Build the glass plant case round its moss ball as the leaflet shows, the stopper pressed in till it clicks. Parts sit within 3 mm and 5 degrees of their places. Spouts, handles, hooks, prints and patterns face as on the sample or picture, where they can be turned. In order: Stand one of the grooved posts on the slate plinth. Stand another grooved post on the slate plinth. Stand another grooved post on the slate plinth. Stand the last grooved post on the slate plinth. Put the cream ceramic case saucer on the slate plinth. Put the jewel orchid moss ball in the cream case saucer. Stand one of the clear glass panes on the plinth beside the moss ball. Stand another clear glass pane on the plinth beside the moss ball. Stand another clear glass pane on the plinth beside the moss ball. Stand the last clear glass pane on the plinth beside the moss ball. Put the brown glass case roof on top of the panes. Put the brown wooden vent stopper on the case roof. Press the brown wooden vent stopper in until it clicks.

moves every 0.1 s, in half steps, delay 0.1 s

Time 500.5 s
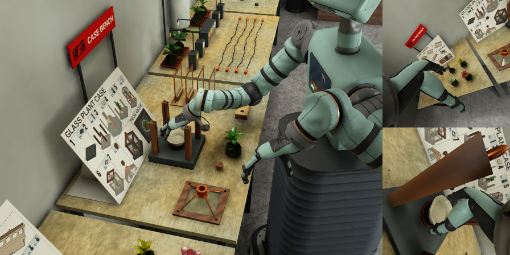C538 R482735542498597525400500494076t514497604i518585606m503586606e553717584 L539660414500600500600500508081t513510603i518411604m503411605e621651387

R501504503499500502500
R503508503
R503510503497500503500
R501510503
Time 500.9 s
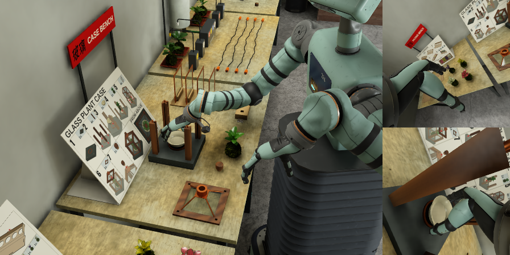C538 R482737542497597524400498494076t513497604i518585606m503586606e554718585 L539660414500600500600500508081t513510603i518411604m503411605e621651387

R501510503
R501508503
R501504503t500510501i500494501m500496500
R501502503t500503501i500498501m500499500
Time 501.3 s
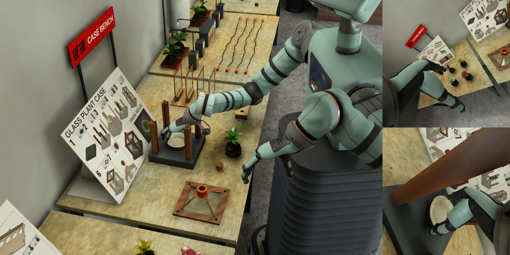C538 R482739541497597524400498494076t513496604i518585606m503585606e554718586 L539660414500600500600500508081t513510603i518411604m503411605e621651387

Rt500499500i500501500m500502500
Rt500499500m500503500
Rt500499500i500501500m500504500
Rt500498500
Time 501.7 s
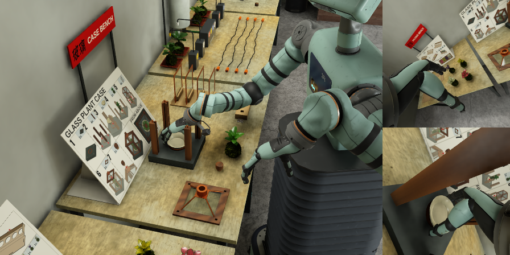C538 R482739542497597524400498494081t513494604i518587605m503587606e554718586 L539660414500600500600500508081t513510603i518411604m503411605e620651387

Rt500497500
hold
hold
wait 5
Rt500505501i500495501m500496500
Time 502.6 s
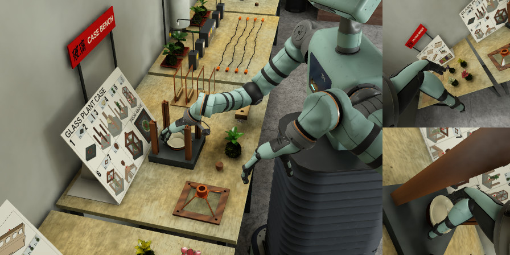C538 R482739542497597524400498494081t513491604i518587605m503589606e554718586 L539660414500600500600500508081t513510603i518411604m503411605e621651387

hold
Rt500505501i500495500m500496500
Rt500501500i500502500m500496500
Rm500496500
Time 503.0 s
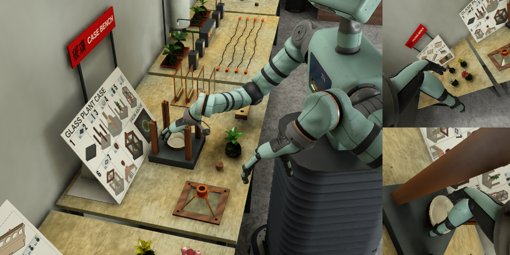C538 R482739542497597524400498494078t513494604i518585605m503584605e554718586 L539660414500600500600500508081t513510603i518411604m503411605e621651387

Rm500496500
Rt500504501i500497501m500501500
Rt500509502i500495501m501500500
Rt500514502i499492501m500498500
Rm500496500
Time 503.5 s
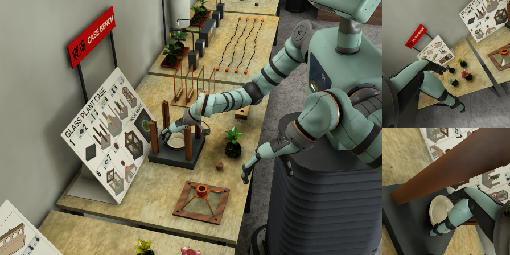C538 R482739542497597524400498494076t513495605i518585606m504583605e554718586 L539660414500600500600500508081t513510603i518411604m503411605e621651387

hold
Rm500496500
hold
R502496501i500494502
R503494499
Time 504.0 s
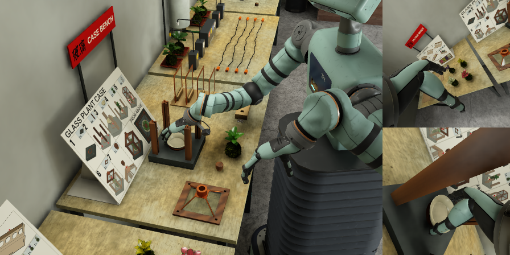C538 R482739542497597524400498494075t513496605i517584605m503582605e554718586 L539660414500600500600500508081t513510603i518411604m503411605e621651387

R503494497
R503498499
R504504501
R503506503t500505501i500496501m500498500
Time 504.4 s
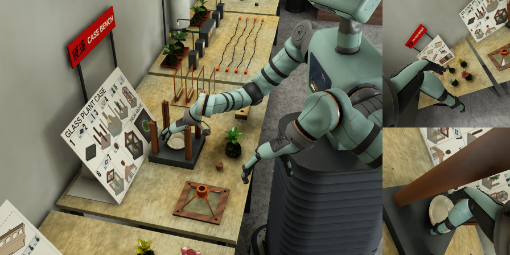C538 R482739541497597524400498494075t513496605i518585605m503582605e554718585 L539660414500600500600500508081t513510603i518411604m503411605e621651387

Rt501500500i500499500m500499500
Rt501499500i500501500m500501500
R502500501t501499500i500502500m500502500
Rt501499500i500502499m500503500
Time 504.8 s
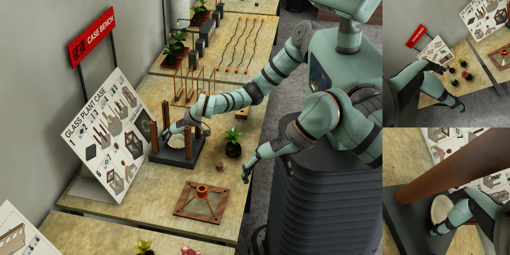C538 R482740541497597524400498494079t512494604i518587605m503583605e554718586 L539660414500600500600500508081t513510603i518411604m503411605e621651387

Rt501498500m500503500
Rt500496499i500502500m500506500
Rt500496499m500504500
Ri501502499
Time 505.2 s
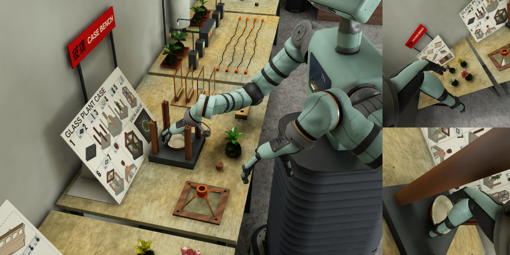C538 R482740541497597524400498495081t513491604i517588605m503589605e554718586 L539660414500600500600500508081t513510603i518411604m503411605e621651387

Rt500499500
hold
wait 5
R501496503
R501492503
